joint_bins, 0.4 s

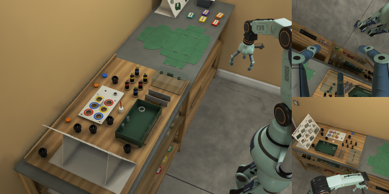R joints 49 15 105 5 58 -142, 306 -338 1099, 0 1 -100, -2 100 1, 104, tips 0 -63 147, 51 29 147, -51 29 147. Torso joints 314. Base. Camera 184 1223 2313, 30 -62 -72, -89 -45 2

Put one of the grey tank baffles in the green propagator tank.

134 155 135 131 95 116 135 128 136 128 119 122 128 138 122 128 128 128 128 128
